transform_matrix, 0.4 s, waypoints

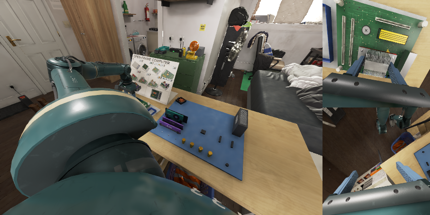R 329 -268 295, 1 1 -100, 0 100 1, 110. L 232 705 58, 0 0 -100, -31 95 0, 66. Base. Head 57 40. Camera 75 71 496, 42 64 -64, 84 -54 0
right matrix: -1.000 0.002 0.009 0.329 0.002 1.000 0.007 -0.268 -0.009 0.007 -1.000 0.295; gripper: 0.110
left matrix: -0.949 -0.314 0.003 0.232 -0.314 0.949 0.001 0.705 -0.003 0.000 -1.000 0.058; gripper: 0.066
base: 0.000 0.000 0.000
head: 0.997 0.698

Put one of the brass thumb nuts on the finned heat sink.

right matrix: -1.000 0.000 0.000 0.329 0.000 1.000 0.001 -0.268 0.000 0.001 -1.000 0.295
left matrix: -0.950 -0.311 0.003 0.233 -0.311 0.950 -0.003 0.703 -0.002 -0.004 -1.000 0.079
